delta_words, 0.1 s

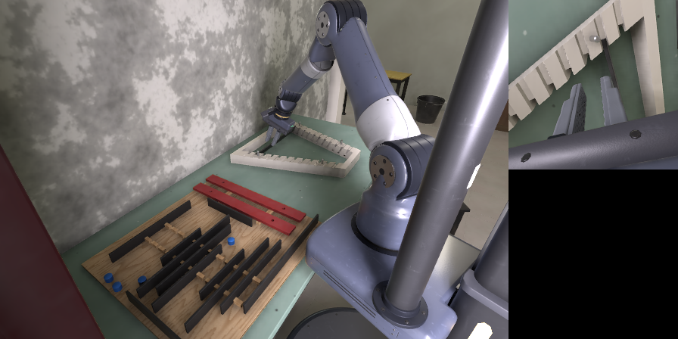R 53 515 1046, -29 94 20, -76 -35 54, 20. Base. Camera 615, -1 53 85, 100 3 0

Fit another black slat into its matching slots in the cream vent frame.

R left 24 up 1 near 50 tipnear 2 tipright 2
